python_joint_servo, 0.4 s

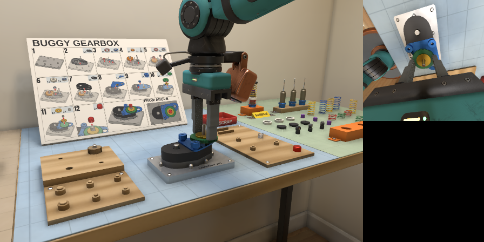R joints 6 -17 125 0 72 105, 468 -42 874, 0 0 -100, 93 -36 0, 44. Camera 132 411 1044, 64 -73 -26, -75 -66 0
arm.servo_j([0.103, -0.292, 2.173, 0.000, 1.259, 1.838])
arm.gripper.move(0.044)

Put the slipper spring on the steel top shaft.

arm.servo_j([0.102, -0.294, 2.165, 0.000, 1.271, 1.840])
arm.gripper.move(0.049)
